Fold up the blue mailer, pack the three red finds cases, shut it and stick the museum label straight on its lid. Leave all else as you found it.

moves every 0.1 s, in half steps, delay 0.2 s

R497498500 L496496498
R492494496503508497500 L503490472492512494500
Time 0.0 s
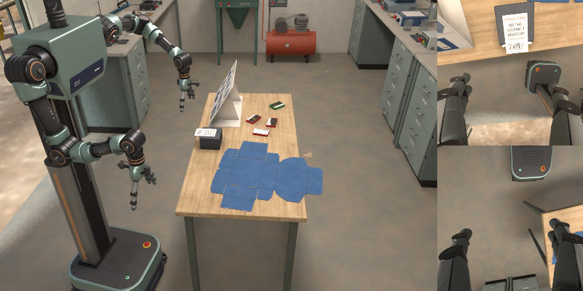C534 R415726515500600500531500595126t500425646i512574647m488574647e343690538 L447725693500600500469500405126t500575645i512426647m488426647e390626731

R482488491509518492500 L512482430480528485500
R474482488514526491500 L516476404475538479500
R470478489514528491500 L517470395471540474500
R470476491512528493500 L513468399472538472500
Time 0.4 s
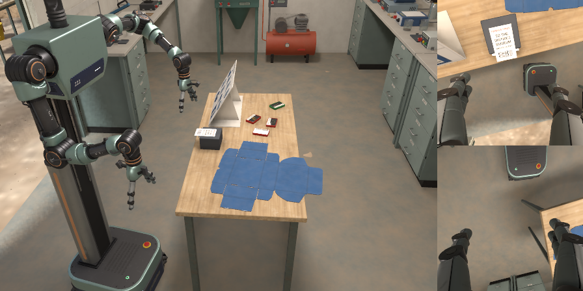C534 R413724514504600505542493590126t500425646i512574647m488574647e337690532 L451722680508599487452492413126t500575645i512426647m488426647e389629731

R469476494513530494500 L511466397471538467500
R473474496513530497500 L510466399469534466500
R475476498513530500500 L506462400468532464500
R476478496511528501500 L500458402467528460500
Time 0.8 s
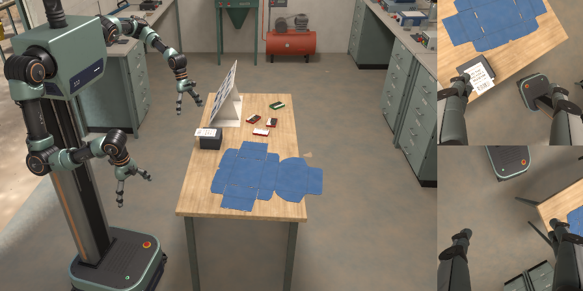C534 R407719513510599513561483578126t500425646i512574647m488574647e327688520 L454715657523589462427490432126t500575645i512426647m488426647e386635730

R479478494510528502500 L494456404464522460500
R480478491509530505500 L487450405463518458500
R480478491511530507500 L482448412463514458500
R481476490510530510500 L477440415463506458500
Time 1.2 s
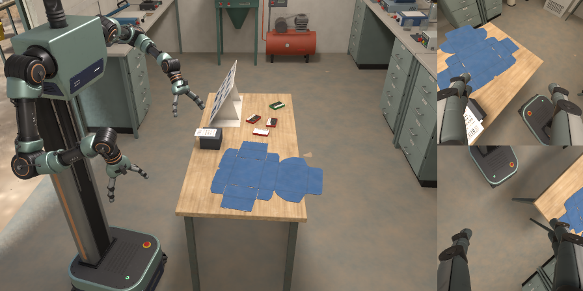C534 R403714512512598518577480561126t500425646i512574647m488574647e321684510 L454705635538566436415499448126t500575645i512426647m488426647e378645728

R481474490509530511500 L477432418463500455500
R480472488508526509500 L478428430467494457500
R478472489506524511500 L479426440471488459500
R478474489507524512500 L481428448477486462500
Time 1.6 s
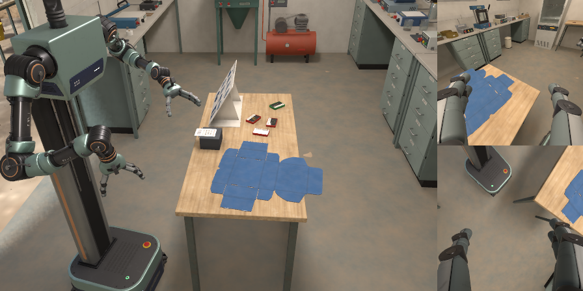C534 R399709510509597522589482541126t500425646i512574647m488574647e318678499 L450690618554532422416513447126t500575645i512426647m488426647e359664716

R477472491505522512500 L483428457480486467500
R477472491503520513500 L482426463485486469500
R483478496503514510500 L487444475491490476500
R492490499 L494474489
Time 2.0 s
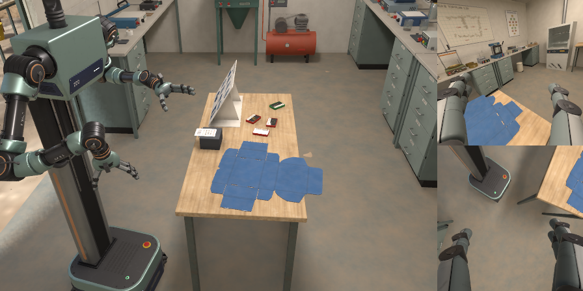C534 R393702507503597524597491524126t500425646i512574647m488574647e316671491 L446672607569502427430526434126t500575645i512426647m488426647e338679690

R498496504500502500500 L500494500499500498500
hold
hold
B500499501
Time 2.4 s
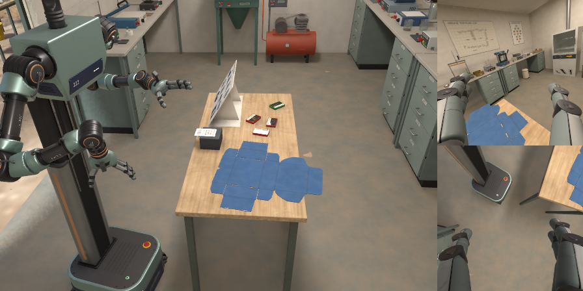C534 R393702507503597525597491522126t500425646i512574647m488574647e316669489 L446670606569500428431527433126t500575645i512426647m488426647e335680683

R497500500 B499496504
B499493509
B498489513
B498485517
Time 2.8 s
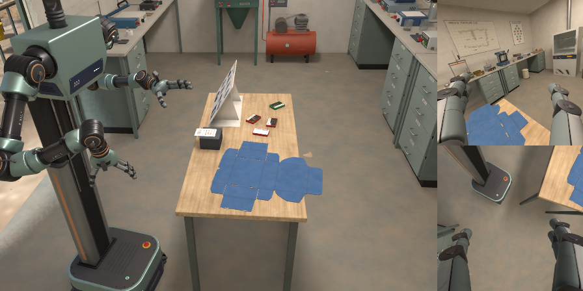C534 R394702507503597525597491524126t500425646i512574647m488574647e316669487 L445670607570500429432527432126t500575645i512426647m488426647e333680682

B497481521
B497478525
B496475530
B496471534
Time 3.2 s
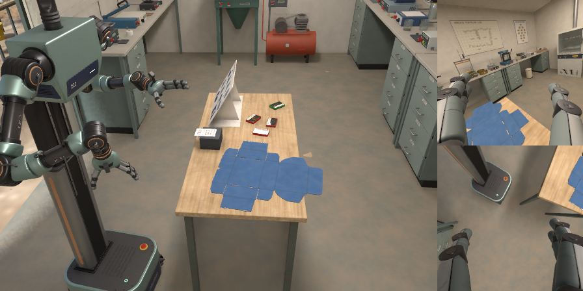C534 R396702504501597525595491530126t500425646i512574647m488574647e320669479 L441670607575500434436527428126t500575645i512426647m488426647e325680675

B495467538
B495465540
B495462544
B495458549
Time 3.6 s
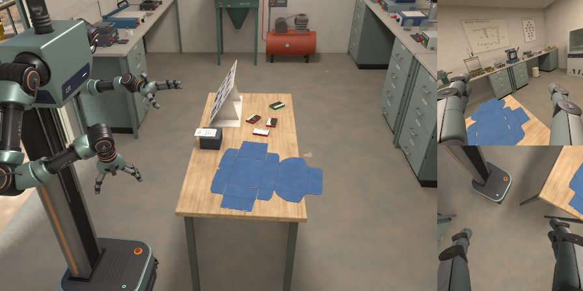C534 R401702499498597525591491540126t500425646i512574647m488574647e329669466 L435670606581500442444527422126t500575645i512426647m488426647e311680661

B494455552
B494453554
B494449559
B494447562
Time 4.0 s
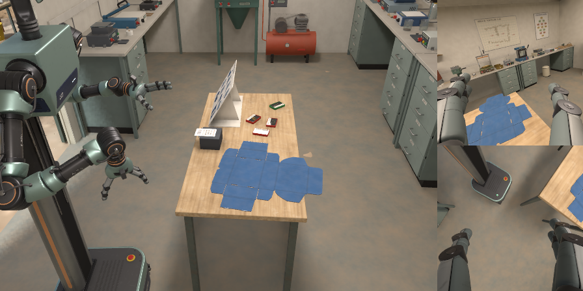C534 R410702493494597524583491556126t500425646i512574647m488574647e342669450 L424670604591500458459527413126t500575645i512426647m488426647e294680639

B494444566
B494443566
L500500500 B493439570
B493438572
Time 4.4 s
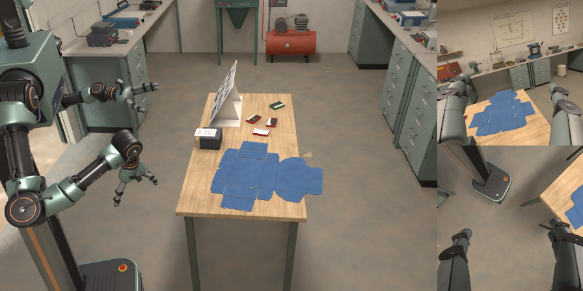C534 R420702488490597523572491569126t500425646i512574647m488574647e364669432 L414670601597500474475527407126t500575645i512426647m488426647e279680609

B493435575
B493433577
B493432579
B493432579
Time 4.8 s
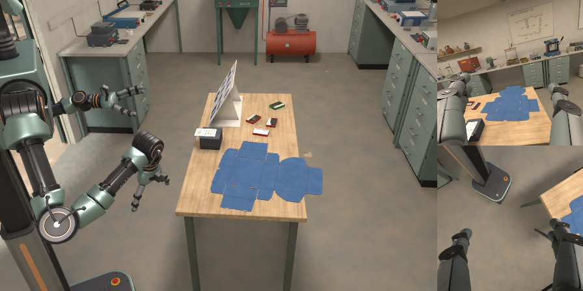C534 R433702485485597520554491584126t500425646i512574647m488574647e392669417 L402670593600500497497527404126t500575645i512426647m488426647e269680570

B493431580
B493429582
B494428584
B493426586
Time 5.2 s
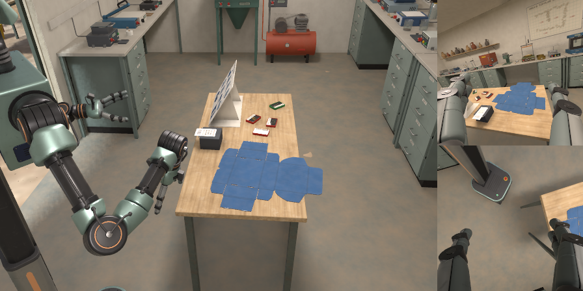C534 R451702485480597515529491595126t500425646i512574647m488574647e425669409 L390670580597500525524527407126t500575645i512426647m488426647e268680527

B493425586
B493426585
B493426586
B493426586
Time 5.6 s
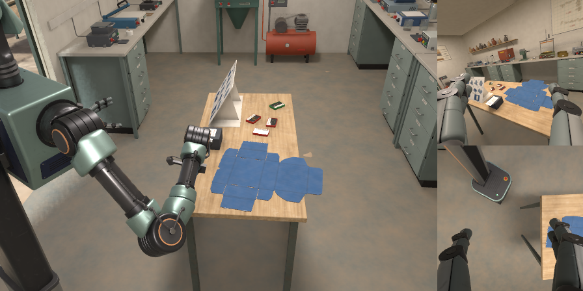C534 R465702489477597510506491599126t500425646i512574647m488574647e461669410 L384670567589500546545528415126t500575645i512426647m488426647e280680482

B493426586
B493426586
B493426586
B493427584
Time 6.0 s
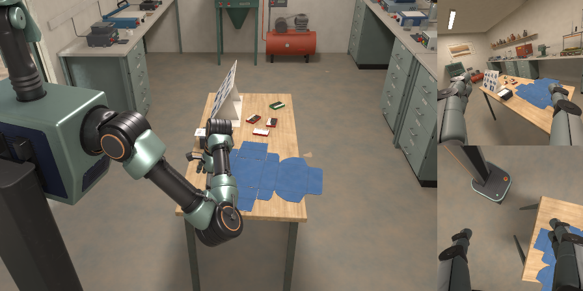C534 R480702499475597503476491597126t500425646i512574647m488574647e496669420 L380670550571500570568527432126t500575645i512426647m488426647e302680442

B493428583
B493431580
B493432580
B493433579
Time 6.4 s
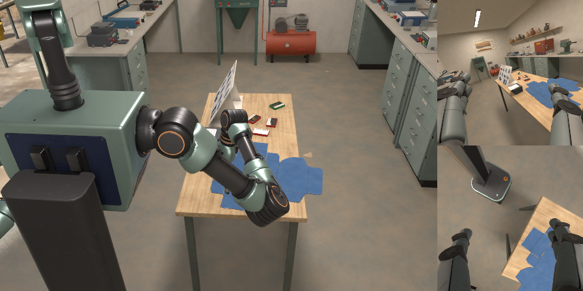C534 R490702508475597497455491589126t500425646i512574647m488574647e527669439 L382670536554500584581528449126t500575645i512426647m488426647e333680410

B493432578
B494435575
B494438571
B493440570
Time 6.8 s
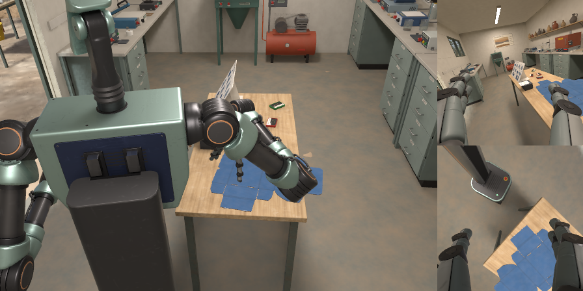C534 R497702521477597491435491576126t500425646i512574647m488574647e550669462 L385670523532500595591527469126t500575645i512426647m488426647e368680389

B493441569
R497498500 B494444565
B494447561
B494450558
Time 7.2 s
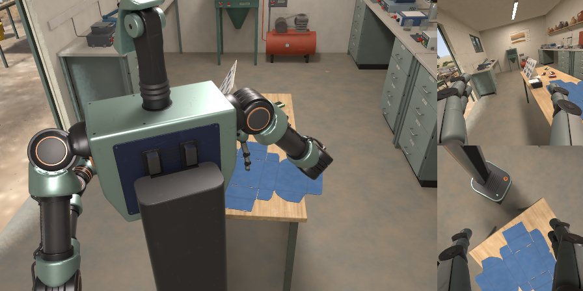C534 R502702536479597486420491559126t500425646i512574647m488574647e565669487 L392670511509500600596527491126t500575645i512426647m488426647e403680377

B494452557
B494454554
B494457549
B495460546
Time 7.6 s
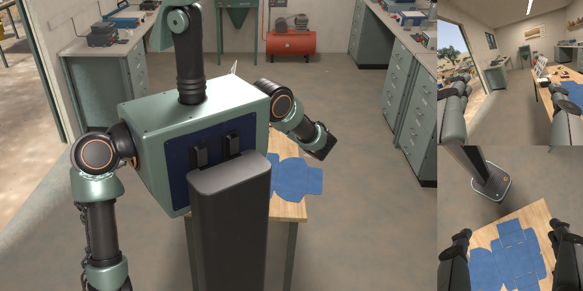C534 R503702546482597483411491544126t500425646i512574647m488574647e573669509 L399670503492500600596527508126t500575645i512426647m488426647e432680373

B495465541
B495467539
B496471535
B497475530
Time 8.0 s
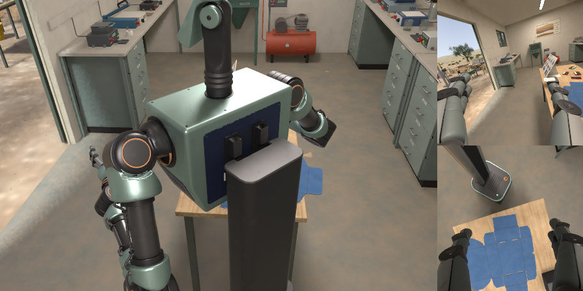C534 R502702554484597480406491533126t500425646i512574647m488574647e577669527 L405670498480500598594527520126t500575645i512426647m488426647e456680374

B497478526
B497481522
B497484517
B498488513
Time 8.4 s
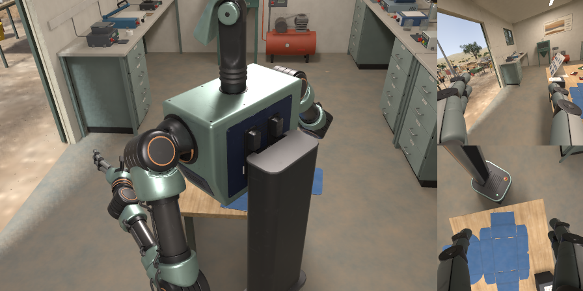C534 R501702559486597479404491526126t500425646i512574647m488574647e578669538 L408670496472500596592527527126t500575645i512426647m488426647e469680375

B499492509
B499496505
hold
hold
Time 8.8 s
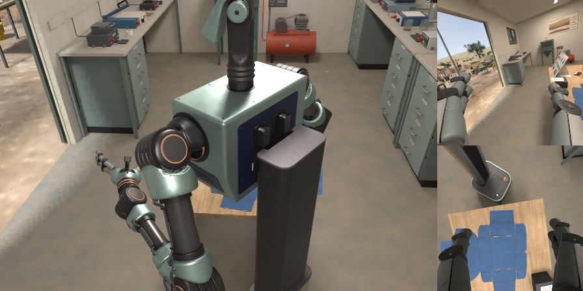C534 R501702560486597479403491523126t500425646i512574647m488574647e579669543 L410670495470500595592527529126t500575645i512426647m488426647e475680376

hold
hold
hold
hold
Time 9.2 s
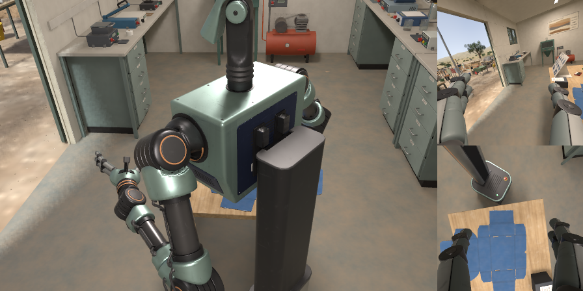C534 R501702560486597479403491523126t500425646i512574647m488574647e579669542 L409670495470500595592527529126t500575645i512426647m488426647e475680376

hold
hold
hold
hold
hold
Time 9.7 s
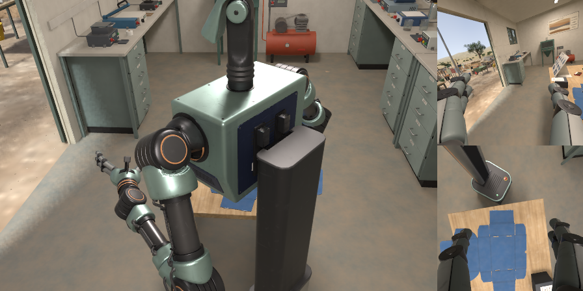C534 R501702560486597479403491524126t500425646i512574647m488574647e579669543 L409670495470500595592527529126t500575645i512426647m488426647e475680376

R502496496 L502498496
hold
hold
hold
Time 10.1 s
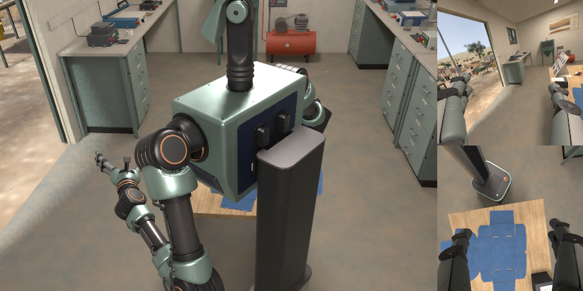C534 R501702560486597479403491524126t500425646i512574647m488574647e579669543 L410670495470500595592527529126t500575645i512426647m488426647e475680376

R500500497 L500500497
R500508497e499510498 L500508497e499508498
R500518497e500522500 L500518497e499520498
R500528497e500532503 L500528497e500532500
R500536500e500538500 L502536499e500538500
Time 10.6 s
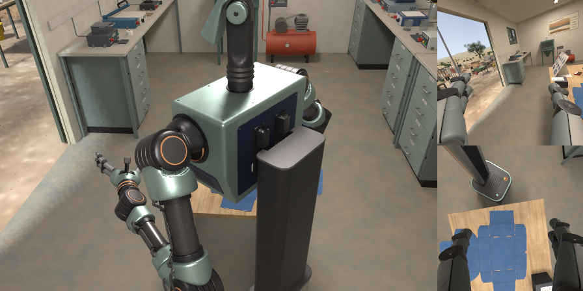C534 R501705560486597479403491524126t500425646i512574647m488574647e579671542 L409673495470500595592527529126t500575645i512426647m488426647e474682376

R500544500e499544496 L502546499e504540502
R500548497e499546493 L500550497e506540501
R500544497e500544497 L500544497e503540500
R500538497e500540500 L502538496e500540500
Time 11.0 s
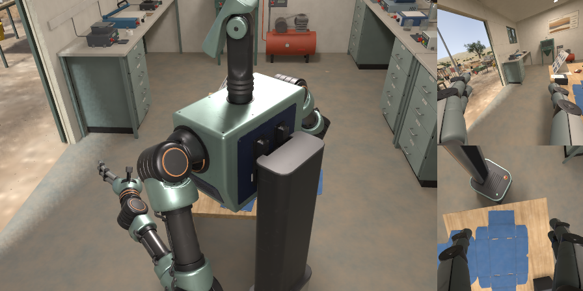C534 R501714560486597479403491524126t500425646i512574647m488574647e579680542 L409682495470500595592527529126t500575645i512426647m488426647e475690376

R500536497e500540500 L500536497e500540500
R502538499e500540500 L502538499e500540500
R502538499e501540502 L502538499e500540500
R500538497e500540500 L500540497e500540500
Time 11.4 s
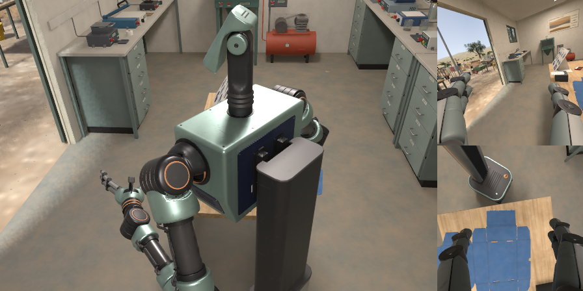C534 R501723560486597479403491523126t500425646i512574647m488574647e578689541 L410691495470500595592527529126t500575645i512426647m488426647e475699376

R500536497e500540500 L500536497e499540498
R500538497e500540500 L500538497e500540500
R502540499e500540500 L500540497e500540500
R502538499e500540500 L502538499e500542500
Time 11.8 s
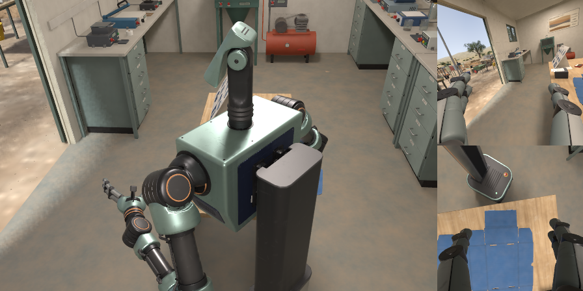C534 R501733560486597479403491523126t500425646i512574647m488574647e579698541 L410701494470500595592527529126t500575645i512426647m488426647e475708376

R499536498e498540501 L502536499e500540500
R499538498e500540500 L500538497e500540500
R502538499e501540502 L500538497e499540498
R502538499e501540502 L500540497e500542500
